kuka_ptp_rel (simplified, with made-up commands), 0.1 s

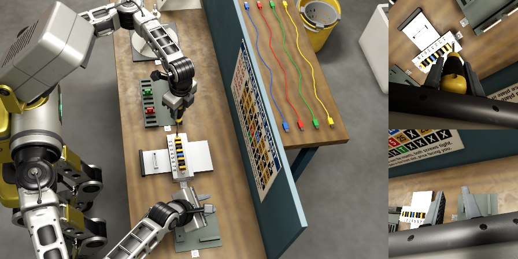R joints 82 82 -88 122 -112 38 -137, 483 -277 1018, 68 33 -65, 21 -94 -25, 30. L joints 93 21 -87 91 -87 94 -160, 450 48 1017, 0 0 -100, 77 64 0, 33. Torso joints 434. Base. Camera 269 -711 2166, 16 51 -85, 98 -18 8

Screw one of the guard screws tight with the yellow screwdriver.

L: PTP_REL {A1 0.20, A2 -0.03, A3 0.11, A4 0.02, A5 0.14, A6 0.17, A7 0.43}
L: GRIP(0.0)
